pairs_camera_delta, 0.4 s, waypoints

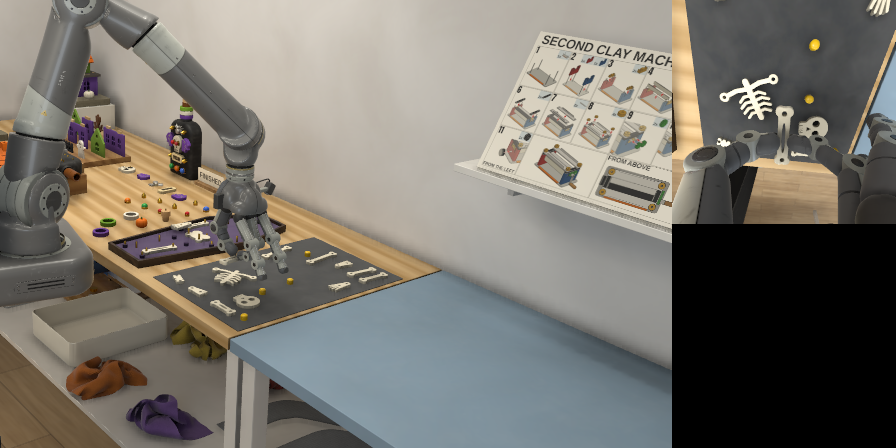R -213 69 1853, -7 94 33, 73 28 -63, 8, tips 0 -17 158, 30 111 167, 0 14 160, -30 111 167. Base. Camera 786, 7 -94 -34

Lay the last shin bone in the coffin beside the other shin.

position x=-120 y=-46 z=+101 rotation rx=+0.1 ry=-1.4 rz=+0.0 grip=-8 thumb thumb_x=+0 thumb_y=+1 thumb_z=-1 index index_x=+0 index_y=+1 index_z=+0 middle middle_x=+0 middle_y=-3 middle_z=-2 ring ring_x=+0 ring_y=+0 ring_z=+0 | base forward=+0 left=+0 turn_left=+0.0
